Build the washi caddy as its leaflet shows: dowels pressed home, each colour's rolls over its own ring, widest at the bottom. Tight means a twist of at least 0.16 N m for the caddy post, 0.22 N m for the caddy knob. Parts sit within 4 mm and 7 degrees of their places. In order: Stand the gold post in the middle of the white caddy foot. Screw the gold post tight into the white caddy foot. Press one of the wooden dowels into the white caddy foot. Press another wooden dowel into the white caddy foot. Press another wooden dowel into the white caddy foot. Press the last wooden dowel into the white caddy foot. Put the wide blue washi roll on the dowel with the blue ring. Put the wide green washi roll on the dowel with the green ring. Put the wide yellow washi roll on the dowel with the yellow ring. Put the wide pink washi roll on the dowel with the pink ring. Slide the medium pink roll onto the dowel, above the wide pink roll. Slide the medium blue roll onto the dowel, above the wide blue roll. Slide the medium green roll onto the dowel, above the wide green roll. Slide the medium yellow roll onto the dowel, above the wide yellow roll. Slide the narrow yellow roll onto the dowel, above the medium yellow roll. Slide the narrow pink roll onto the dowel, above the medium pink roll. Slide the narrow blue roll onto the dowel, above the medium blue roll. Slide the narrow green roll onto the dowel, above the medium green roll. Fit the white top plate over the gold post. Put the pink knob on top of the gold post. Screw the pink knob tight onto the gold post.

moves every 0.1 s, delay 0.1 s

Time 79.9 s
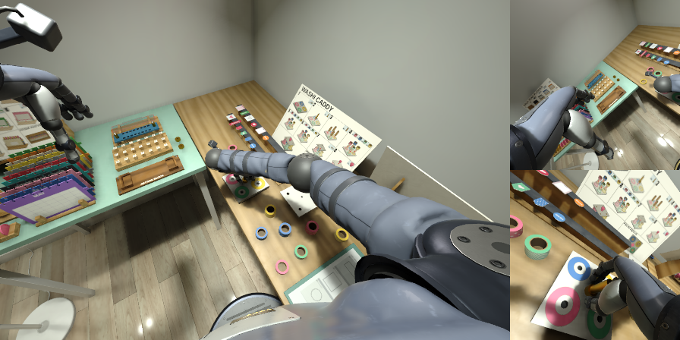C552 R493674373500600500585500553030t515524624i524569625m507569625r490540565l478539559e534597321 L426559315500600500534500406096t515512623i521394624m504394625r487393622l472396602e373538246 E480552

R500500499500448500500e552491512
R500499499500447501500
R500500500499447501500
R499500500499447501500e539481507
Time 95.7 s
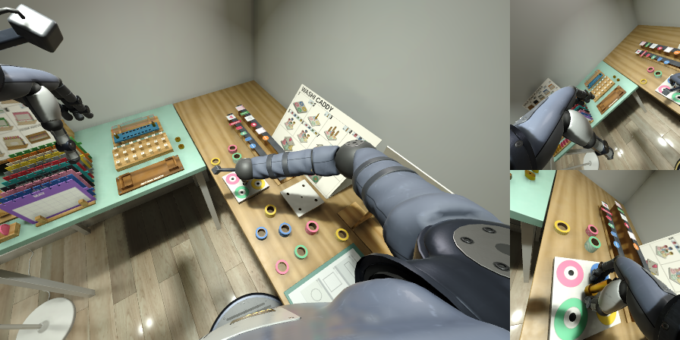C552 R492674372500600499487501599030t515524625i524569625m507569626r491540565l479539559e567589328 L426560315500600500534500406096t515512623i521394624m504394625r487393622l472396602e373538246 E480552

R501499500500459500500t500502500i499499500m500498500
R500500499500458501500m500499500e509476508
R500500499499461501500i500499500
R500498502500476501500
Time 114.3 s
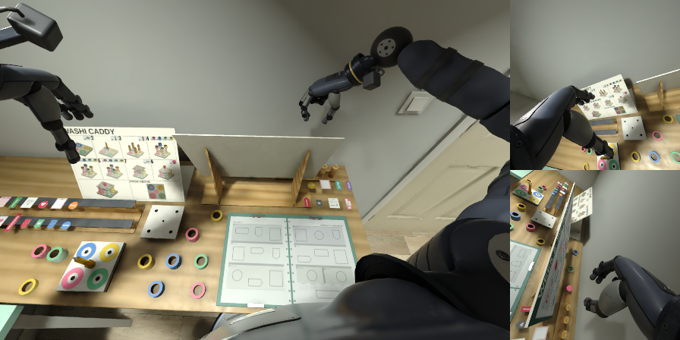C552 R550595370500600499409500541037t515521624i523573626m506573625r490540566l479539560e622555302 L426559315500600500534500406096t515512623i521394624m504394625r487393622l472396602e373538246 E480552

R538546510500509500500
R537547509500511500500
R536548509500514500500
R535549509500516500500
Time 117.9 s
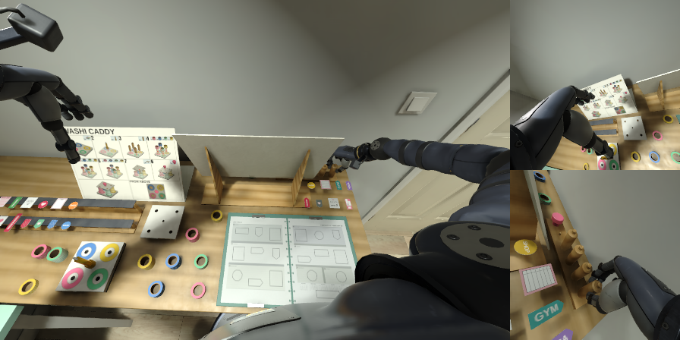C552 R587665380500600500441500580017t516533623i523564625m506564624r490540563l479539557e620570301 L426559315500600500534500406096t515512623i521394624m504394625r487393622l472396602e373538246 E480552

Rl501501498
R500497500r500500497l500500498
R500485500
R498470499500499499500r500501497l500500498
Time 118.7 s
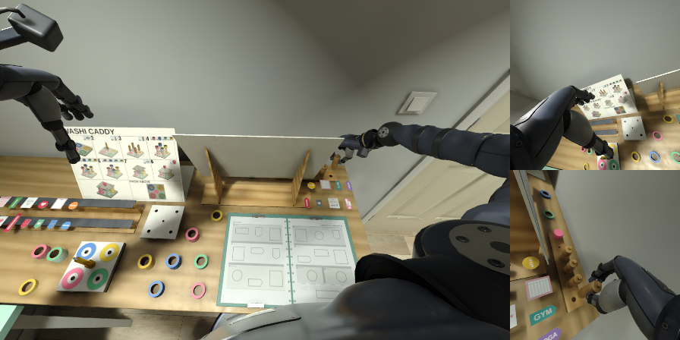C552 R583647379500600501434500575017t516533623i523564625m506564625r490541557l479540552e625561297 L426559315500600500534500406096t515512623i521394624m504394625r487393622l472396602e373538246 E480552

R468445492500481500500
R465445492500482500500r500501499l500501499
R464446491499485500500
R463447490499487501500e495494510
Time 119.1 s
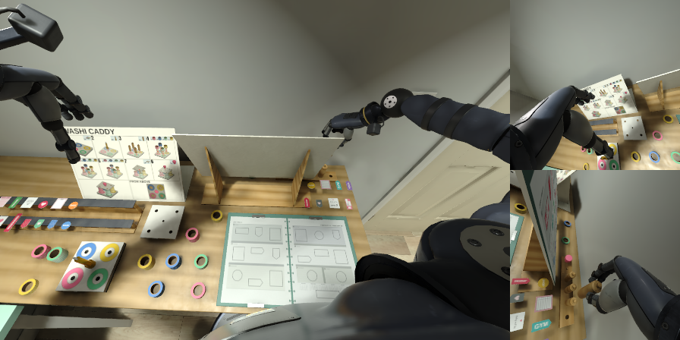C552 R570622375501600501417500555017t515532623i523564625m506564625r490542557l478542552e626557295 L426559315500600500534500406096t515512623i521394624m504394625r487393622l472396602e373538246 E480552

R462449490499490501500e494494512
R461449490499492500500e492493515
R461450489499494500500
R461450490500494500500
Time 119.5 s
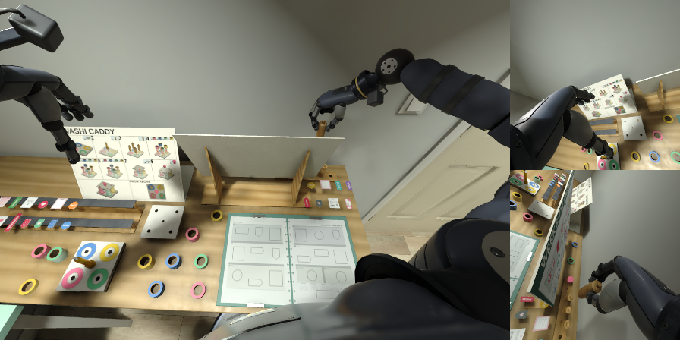C552 R554600371501600500409500541017t515532623i523564625m506564625r490543556l478542551e623554300 L426559315500600500534500406096t515512623i521394624m504394625r487393622l472396602e373538246 E480552

R461450489500494500500
R462450488500495500500
R466455489499496501500
R472462491499496501500
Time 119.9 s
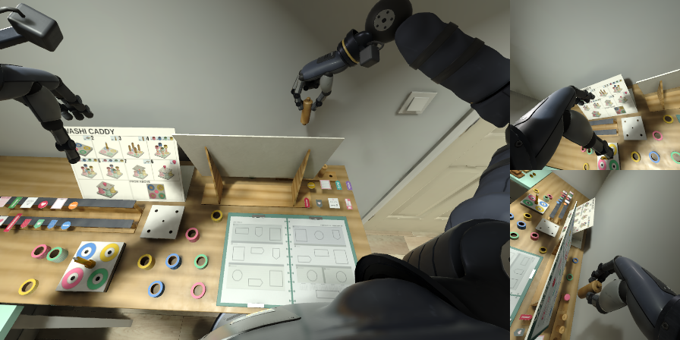C552 R537578366501600500406501534017t515532623i523564625m506564625r490543556l478542551e616551309 L426559315500600500534500406096t515512623i521394624m504394625r487393622l472396602e373538246 E480552

R481473494500497500500
R489485496
R496493498
hold
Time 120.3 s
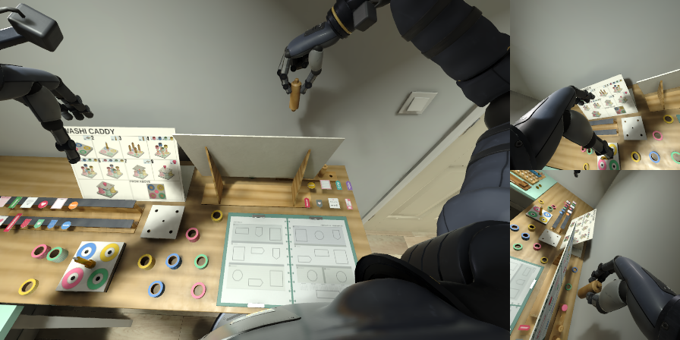C552 R528565363501600500404501530017t515532623i523564625m506564625r490543556l478542551e610548315 L426559315500600500534500406096t515512623i521394624m504394625r487393622l472396602e373538246 E480552

hold
hold
hold
hold
R500500500 B500500503
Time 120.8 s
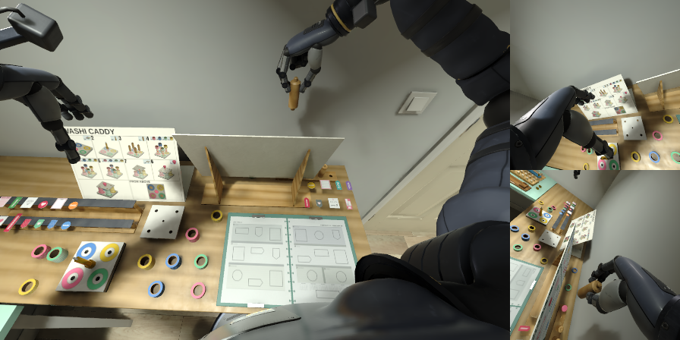C552 R528565363500600500404500530017t515532623i523564625m506564625r490543556l478542551e610548316 L426559315500600500534500406096t515512623i521394624m504394625r487393622l472396602e373538246 E480552

B500500511
B500500523
R498500500500499500500 L498500499 B500500535
B500500545
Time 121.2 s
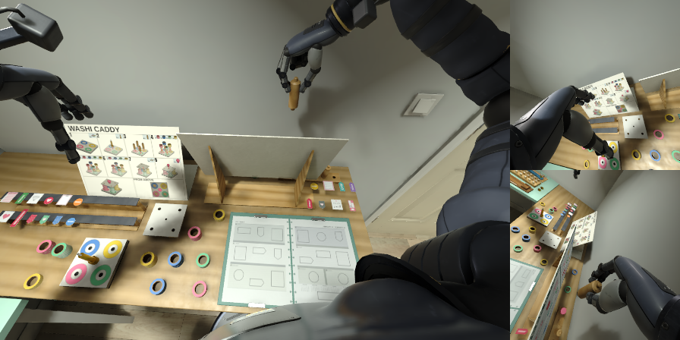C552 R528565363500600500404500530017t515532623i523564625m506564625r490543556l478542551e609548316 L426559315500600500534500406096t515512623i521394624m504394625r487393622l472396602e373538246 E480552

R497499499 B500500555
R498499499 B500500563
B500500569
L500500499 B500500573
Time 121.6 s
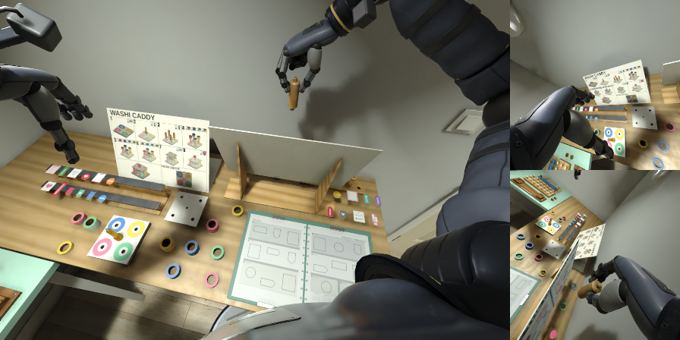C552 R527565363500600500404500529017t515532623i523564625m506564625r490543556l478542551e607548319 L426559315500600500534500406096t515512623i521394624m504394625r487393622l472396602e372538242 E480552

B500500576
R499500499 L499500499 B500500577
B500500576
B500500572
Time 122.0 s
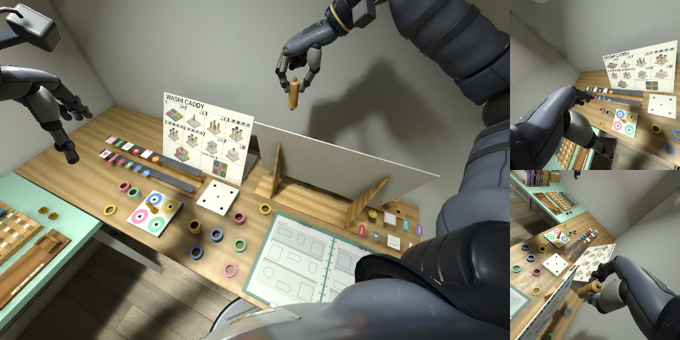C552 R527565363500600500404500529017t515532623i523564625m506564625r490543556l478542551e610548316 L426559315500600500534500406096t515512623i521394624m504394625r487393622l472396602e373538246 E480552

B500500567
R501499500 B500500561
B500500553
B500500543
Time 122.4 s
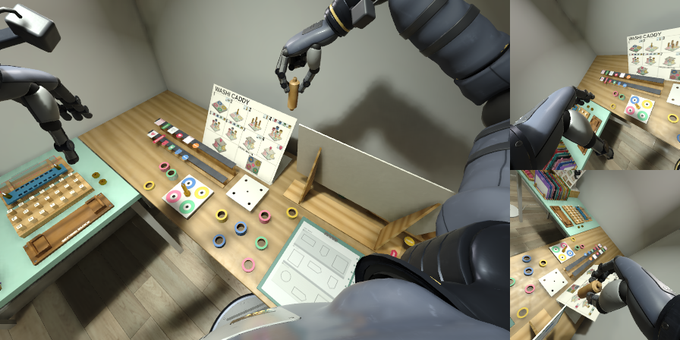C552 R527565363500600500404500529017t515532623i523564625m506564625r490543556l478542551e608548318 L426559315500600500534500406096t515512623i521394624m504394625r487393622l472396602e373538243 E480552

R502500500 B500500532
L502499500 B500500520
B500500509
R503500500 L503499501
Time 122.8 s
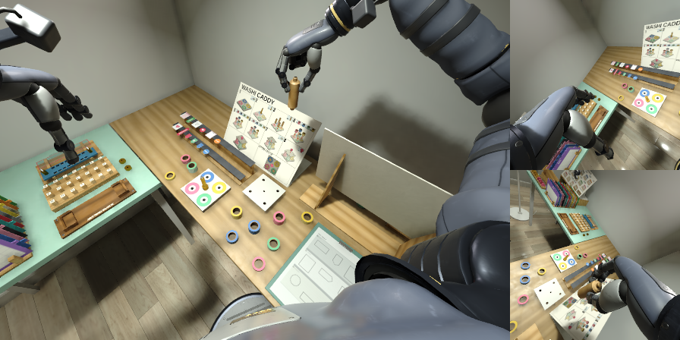C552 R528565363501600500404501529017t515532623i523564625m506564625r490543556l478542551e610548316 L426559315500600500534500406096t515512623i521394624m504394625r487393622l472396602e373538246 E480552

L502500501
hold
R499500499
hold
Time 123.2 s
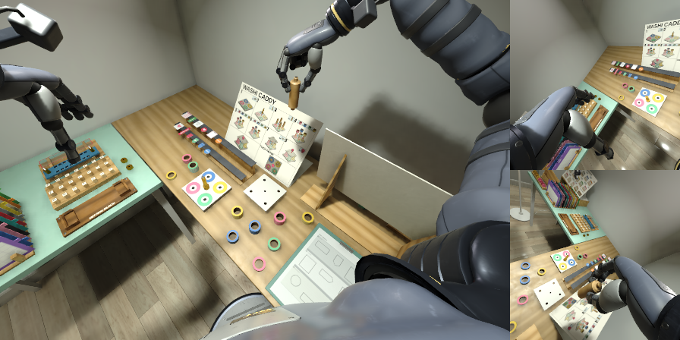C552 R528565363500600500404500529017t515532623i523564625m506564625r490543556l478542551e609548316 L426559315500600500534500406096t515512623i521394624m504394625r487393622l472396602e373538246 E480552

hold
hold
hold
R492506502
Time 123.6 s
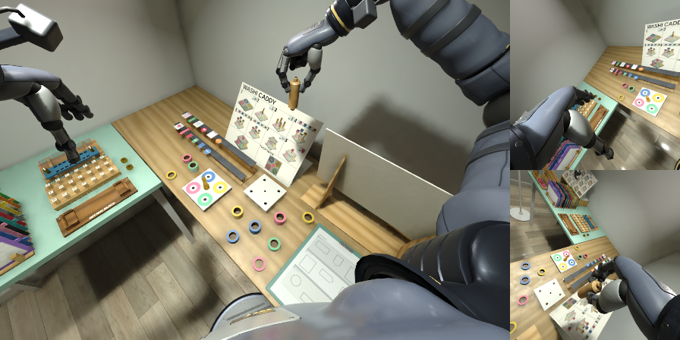C552 R528565363500600500404500529017t515532623i523564625m506564625r490543556l478542551e610548316 L426559315500600500534500406096t515512623i521394624m504394625r487393622l472396602e373538246 E480552

R481513505
R468522508
R458529511
R452535512
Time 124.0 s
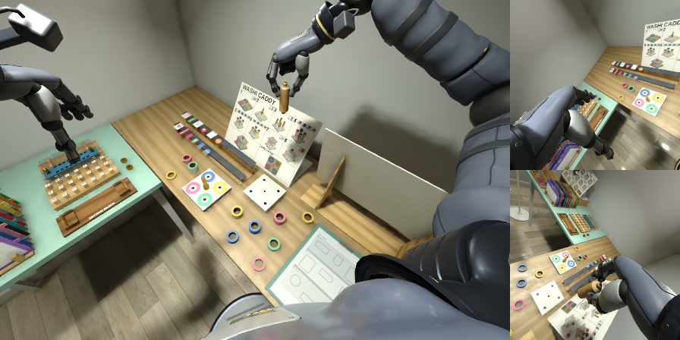C552 R518572366500600500404500529017t515532623i523564625m506564625r490543556l478542551e602550322 L426559315500600500534500406096t515512623i521394624m504394625r487393622l472396602e373538246 E480552

R450537513
R450538512e464510520
R451539510
R452539510
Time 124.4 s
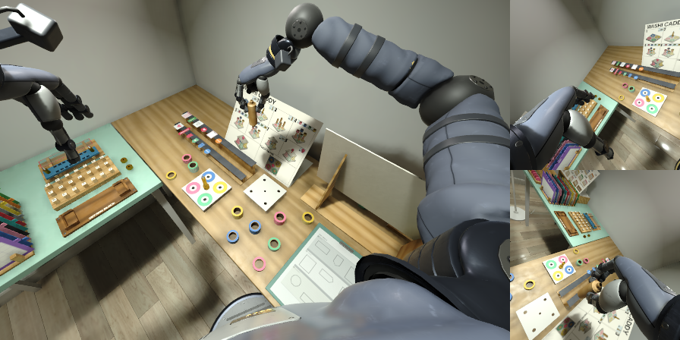C552 R499586370501600499404501529017t515532623i523564625m506564625r490543556l478542551e590554329 L426559315500600500534500406096t515512623i521394624m504394625r487393622l472396602e373537246 E480552

R452541510
R453543509
R454544508
R456546507e458519503
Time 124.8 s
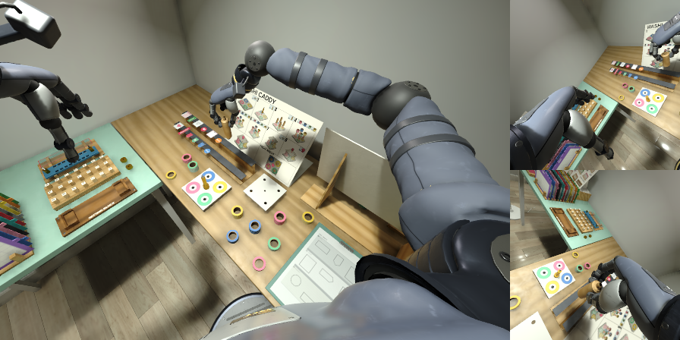C552 R478604375501600499404501529017t515532623i523564625m506564625r490543556l478542551e572561335 L426559315500600500534500406096t515512623i521394624m504394625r487393622l472396602e373537246 E480552

R458547506e457520500
R461548504e457522497
R465549503e459524493
R475542502e469520492
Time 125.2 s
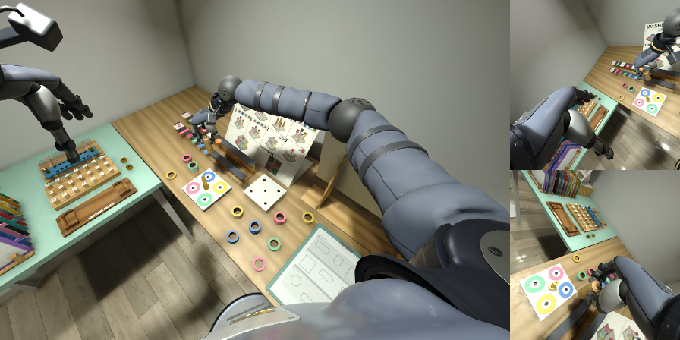C552 R459625377501600499404501529017t515532623i523564625m506564625r490543556l478542551e552571335 L426559315500600500534500406096t515512623i521394624m504394625r487393622l472396602e373537246 E480552

R486532500
R495517500
R499505500
hold
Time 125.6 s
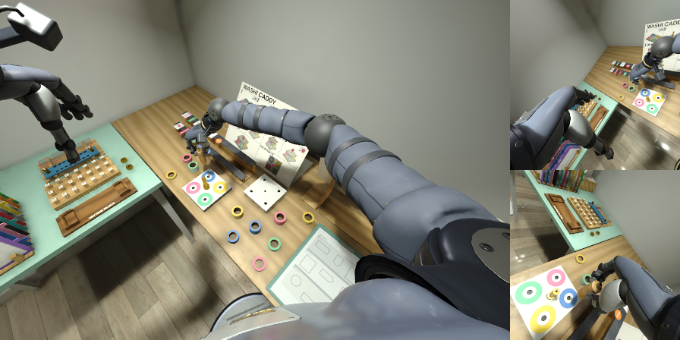C552 R452639377501600500404501529017t515532623i523564625m506564625r490543556l478542551e543577332 L426559315500600500534500406096t515512623i521394624m504394625r487393622l472396602e373537246 E480552

hold
R499513500
R499526500
R499534499500500501500
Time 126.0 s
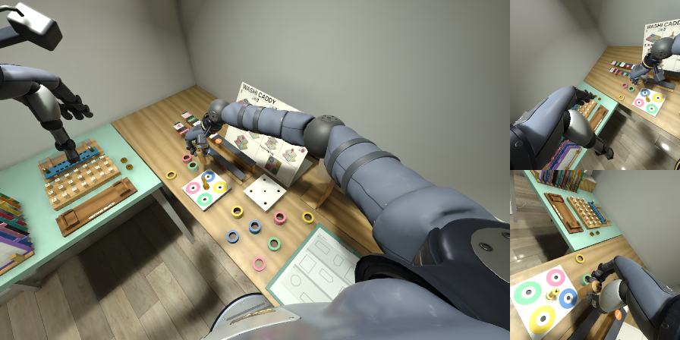C552 R451641378500600500404500529017t515532623i523564625m506564625r490543556l478542551e542579332 L426559315500600500534500406096t515512623i521394624m504394625r487393622l472396602e373537246 E480552

R500535500
R500532500
R500526500
R500515499
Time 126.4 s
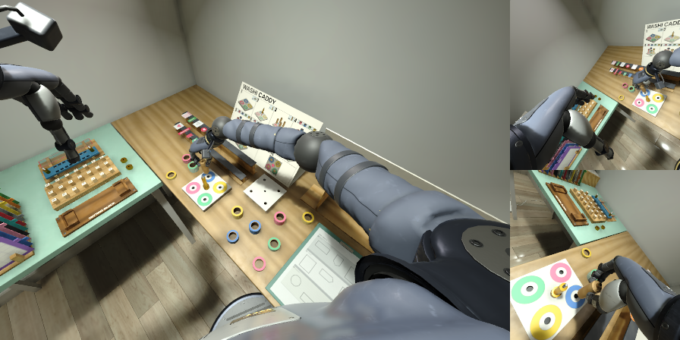C552 R451656377499600500404500529017t515532623i523564625m506564625r490543556l478542551e537586328 L426559315500600500534500406096t515512623i521394624m504394625r487393622l472396602e373537246 E480552

R500505499
hold
hold
hold
R500501501
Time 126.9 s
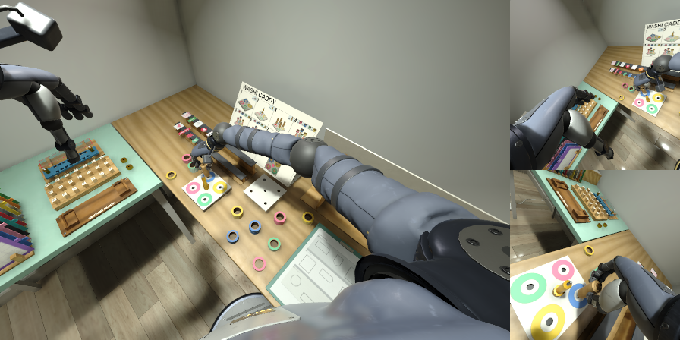C552 R451660377499600500404499529017t515532623i523564625m506564625r490543556l478542551e535588327 L426559315500600500534500406096t515512623i521394624m504394625r487393622l472396602e373537246 E480552

R500503501
R500505501
R501505501
R501504500
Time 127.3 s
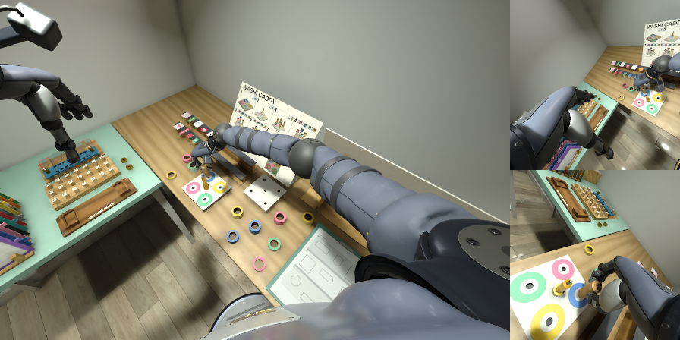C552 R451662378499600500404500529017t515532623i523564625m506564625r490543556l478542551e534589326 L426559315500600500534500406096t515512623i521394624m504394625r487393622l472396602e373537246 E480552

R500504500
R500504499500500499500
hold
R501502500
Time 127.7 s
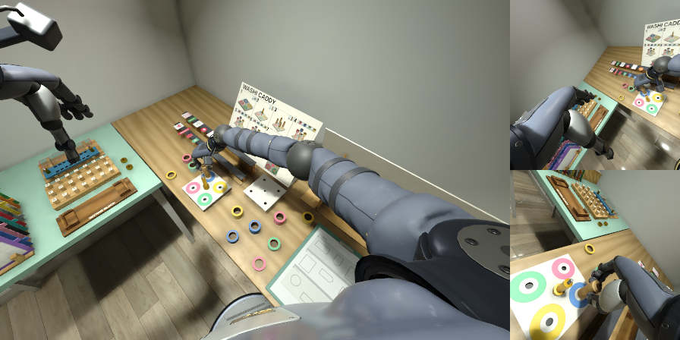C552 R451662378500600500404500529017t515532623i523564625m506564625r490543556l478542551e533590326 L426559315500600500534500406096t515512623i521394624m504394625r487393622l472396602e373538247 E480552

hold
R501503501
R502506501
R502510500
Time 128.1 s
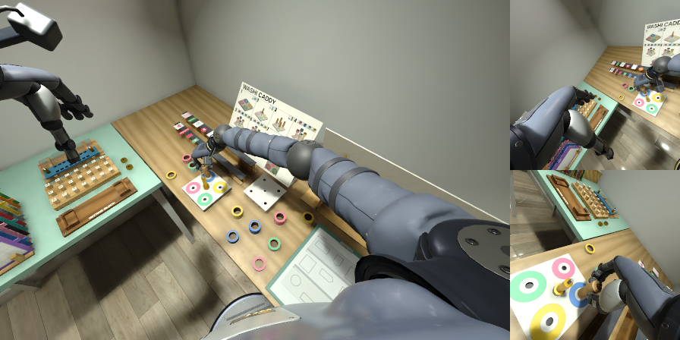C552 R451662378500600500404500529017t515532623i523564625m506564625r490543556l478542551e533589326 L426559315500600500534500406096t515512623i521394624m504394625r487393622l472396602e373538246 E480552

R502512500
R503514500
R503514500
hold
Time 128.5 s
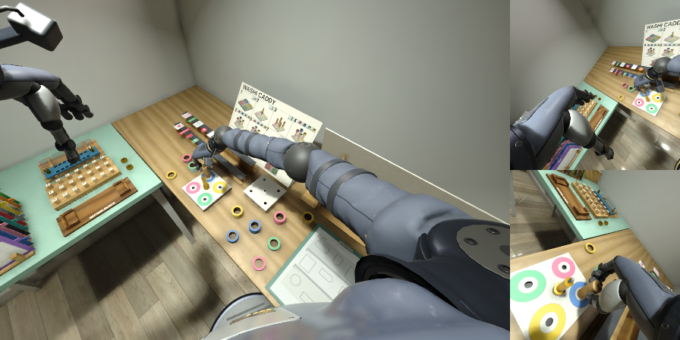C552 R451664379499600500404499529016t515533623i523564625m506564624r490543556l478542551e531590325 L426559316500600500534500406096t515512623i521394624m504394625r487393622l472396602e373538247 E480552

hold
hold
R501504500
R501501500t502517494i499491497m500491497
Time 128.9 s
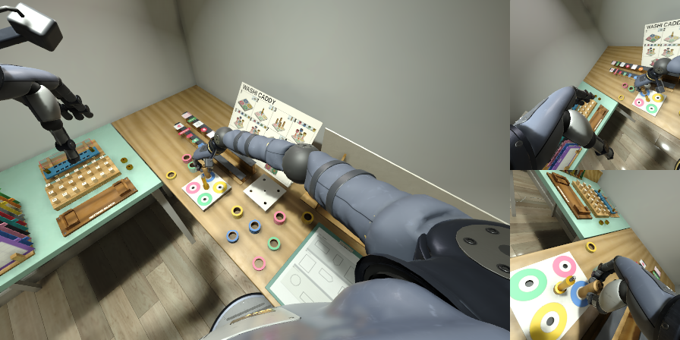C552 R451665379500600500404499529016t515532623i523563625m506564624r490543556l478542551e531591325 L426559316500600500534500406096t515512623i521394624m504394625r487393622l472396602e373538247 E480552

R501501501t501506498i500497499m500497499
Rt500499500i500501500m500501500
Rt500498500i499502500m500502500
Rt500497500i499504500m500503500
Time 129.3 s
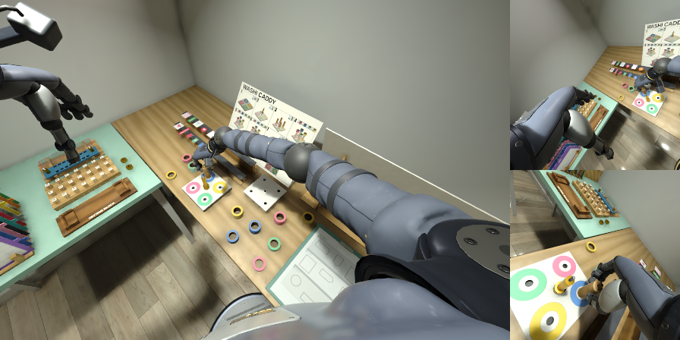C552 R452665378500600500404500529018t515531624i524564625m506565624r490543556l478542551e531591324 L426559315500600500534500406096t515512623i521394624m504394625r487393622l472396602e373538246 E480552

R500501500t500496500i500504500m500504500
Rt500494500i500506500m500506500r500500503l501498502
Rt500495501i500504501m500504501r500499504l500499503
Rt500496501r500498507l500499504
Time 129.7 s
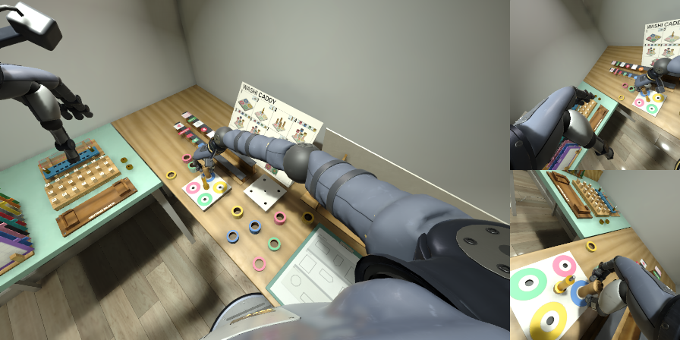C552 R452665378500600500404500529030t515525624i524570625m506570625r490542557l478541552e531591324 L426559315500600500534500406096t515512623i521394624m504394625r487393622l472396602e373537246 E480552

Rr500499504l500499503
Rr500500504l501497504
Rr500500502l501498503
Rr500500502l501499504
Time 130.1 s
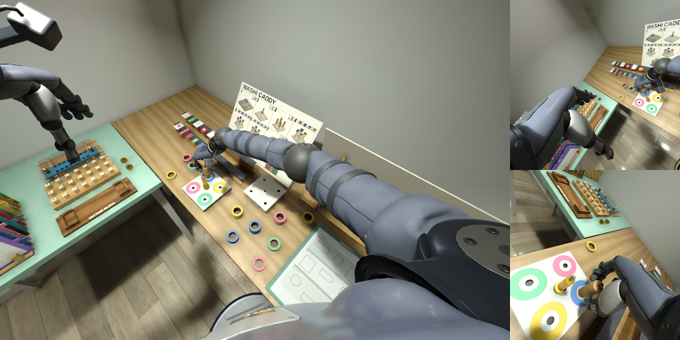C552 R452665378500600500404500529034t515523625i523571626m506571625r490541563l478540556e531591324 L426559315500600500534500406096t515512623i521394624m504394625r487393622l472396602e373537246 E480552

Rr500500502l500500502
Rr500500502
R500498500
R500486500r500499501l500501500e509491507
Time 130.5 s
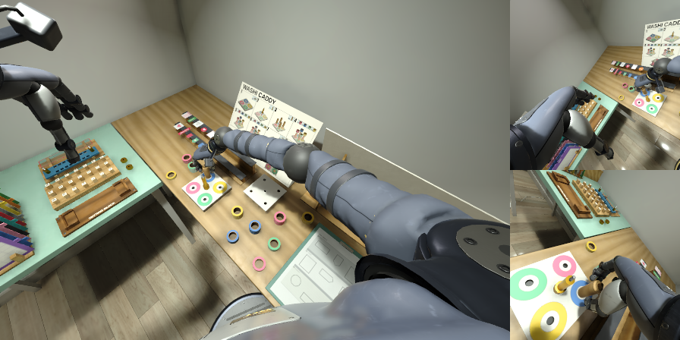C552 R452665378500600500404500529034t515522625i523571626m506571625r490541566l478538559e531591324 L426559315500600500534500406096t515512623i521394624m504394625r487393622l472396602e373537246 E480552

R501471501e517484513
R504456503e522478516
R507447504e524474516
R511442507e524473514
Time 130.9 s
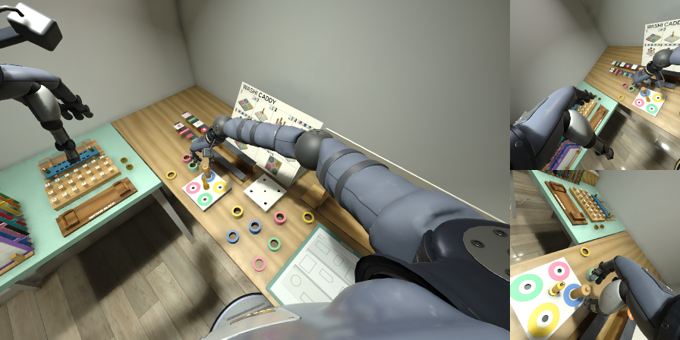C552 R453648379500600500404500529034t515522625i523571626m506571625r490540566l478539559e541582331 L426559315500600500534500406096t515512623i521394624m504394625r487393622l472396602e373538246 E480552

R514442508e523472512
R519443507499499500500e525473510
R524446505e528474508
R530449501e533475506
